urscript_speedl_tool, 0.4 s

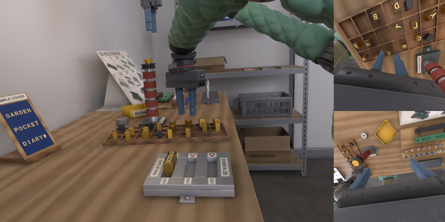R -50 -95 1104, 0 100 0, 10 0 100, 110. L 48 174 835, 0 100 0, -80 0 60, 29. Camera 234, -1 20 98, 100 7 0

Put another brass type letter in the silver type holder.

speedl(in_tool([-0.001, 0.001, 0.000, 0.00, 0.00, 0.00]), a=5) # right
rq_move(0) # right
speedl(in_tool([0.000, 0.001, 0.006, 0.00, 0.00, 0.00]), a=5) # left
rq_move(188) # left
